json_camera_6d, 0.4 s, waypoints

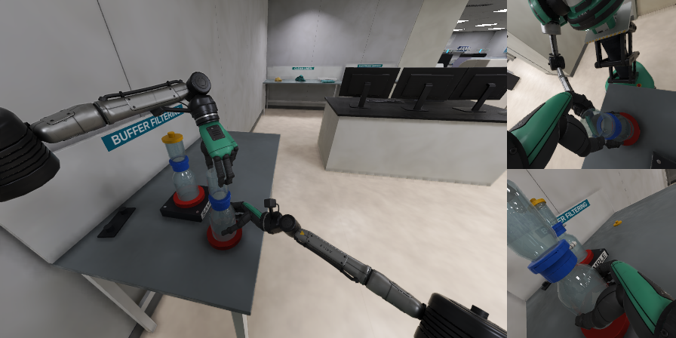R -98 174 573, -92 39 4, -19 -54 82, 78, tips 15 0 125, 21 93 125, 4 93 125, -12 93 122, -27 89 109. L -101 15 469, -7 76 64, -62 -54 57, 50, tips 18 -16 124, 24 -82 125, 6 -81 125, -11 -43 56, -22 -42 51. Base. Camera 533, -1 -83 -55
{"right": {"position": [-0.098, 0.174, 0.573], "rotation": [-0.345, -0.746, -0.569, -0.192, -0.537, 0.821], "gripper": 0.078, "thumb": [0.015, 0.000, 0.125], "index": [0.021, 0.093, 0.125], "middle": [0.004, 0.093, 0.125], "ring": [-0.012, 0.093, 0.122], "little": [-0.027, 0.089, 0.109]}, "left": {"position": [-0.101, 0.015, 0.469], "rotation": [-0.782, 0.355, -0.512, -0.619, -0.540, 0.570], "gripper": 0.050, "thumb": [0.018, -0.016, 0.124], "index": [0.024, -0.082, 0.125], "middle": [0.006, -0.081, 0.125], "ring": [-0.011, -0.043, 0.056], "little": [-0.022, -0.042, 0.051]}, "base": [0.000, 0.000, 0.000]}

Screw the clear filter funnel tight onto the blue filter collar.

{"right": {"position": [-0.096, 0.175, 0.573], "rotation": [-0.346, -0.746, -0.569, -0.195, -0.536, 0.821], "gripper": 0.063, "thumb": [0.013, 0.030, 0.123], "index": [0.020, 0.076, 0.126], "middle": [0.004, 0.085, 0.125], "ring": [-0.012, 0.090, 0.122], "little": [-0.027, 0.091, 0.109]}, "left": {"position": [-0.098, 0.018, 0.470], "rotation": [-0.996, 0.056, -0.074, -0.092, -0.655, 0.750], "gripper": 0.034, "thumb": [0.014, -0.046, 0.116], "index": [0.022, -0.069, 0.124], "middle": [0.007, -0.070, 0.123], "ring": [-0.011, -0.043, 0.056], "little": [-0.022, -0.042, 0.051]}, "base": [0.000, 0.000, 0.000]}
